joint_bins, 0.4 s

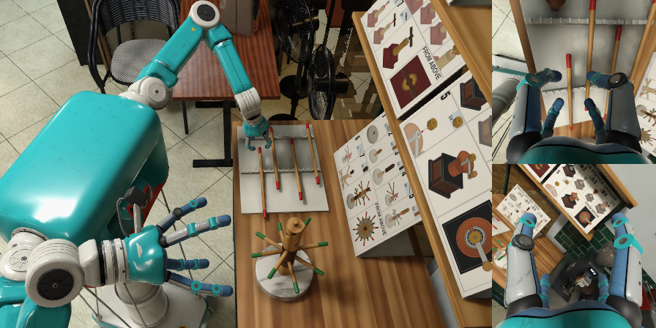R joints 81 74 -13 118 -94 73 -49, 421 -203 1489, 78 58 -24, 58 -81 -8, 126, tips 0 -73 123, 72 0 123, 0 72 123, -72 0 123. L joints 46 102 -69 132 69 -63 -64, 325 459 963, 17 15 -97, 41 89 21, 52, tips 0 33 123, 33 0 123, 0 -33 123, -33 0 123. Torso joints 521. Base. Camera 543 -460 2054, -17 59 -79, 95 31 2

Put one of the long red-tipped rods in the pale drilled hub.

128 128 128 128 128 128 128 255 128 128 128 128 128 128 128 128 128 128 128 128 117 93 121 116 95 124 151 68 128 125 128 124 128 128 128 132 128 131 128 128 128 128 128 128
